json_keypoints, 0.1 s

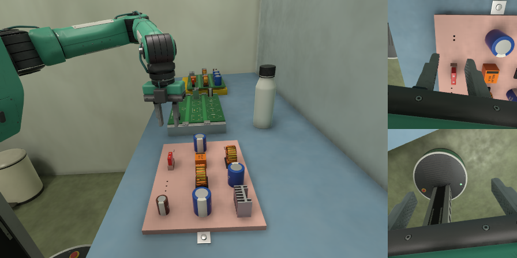R 381 -198 284, 0 0 -100, 0 -100 0, 110. L 533 227 109, 0 0 -100, 100 0 0, 38. Base. Camera 730 -316 380, -19 86 -47, 98 18 -7
{"right": {"points": [381.1, -197.5, 403.7, 380.8, -132.6, 283.7, 380.9, -262.6, 283.7]}, "left": {"points": [533.7, 227.1, 229.5, 562.3, 227.1, 109.4, 504.1, 226.8, 109.6]}, "base": [0.0, 0.0, 0.000]}

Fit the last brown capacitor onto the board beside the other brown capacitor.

{"right": {"points": [381.1, -197.6, 403.5, 380.9, -132.7, 283.5, 381.0, -262.7, 283.5]}, "left": {"points": [543.0, 173.6, 224.7, 572.6, 172.7, 104.9, 514.4, 173.9, 104.6]}, "base": [-0.2, 0.0, 0.000]}
